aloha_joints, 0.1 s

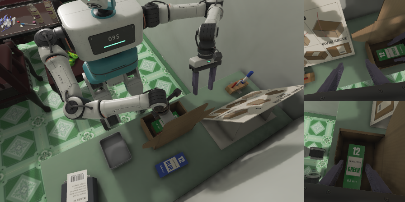R joints 74 3 -67 74 -105 90 -23, 495 89 81, 1 29 -96, 100 -3 0, 72. L joints 107 66 -90 118 -94 84 44, 481 285 193, 39 -3 -92, -15 -99 -3, 71. Torso joints 289. Base. Camera 720 -167 792, -43 29 -86, 50 87 5
[1.860, 1.159, -1.573, 2.065, -1.643, 1.469, 0.762, 0.56, 1.294, 0.058, -1.177, 1.293, -1.836, 1.570, -0.398, 0.56, 0.289, 0.000, 0.000, 0.000]

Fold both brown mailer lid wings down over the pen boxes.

[1.867, 1.076, -1.550, 1.901, -1.546, 1.498, 0.430, 0.29, 1.344, 0.094, -1.120, 1.368, -1.795, 1.667, -0.354, 0.25, 0.289, 0.000, 0.000, 0.000]
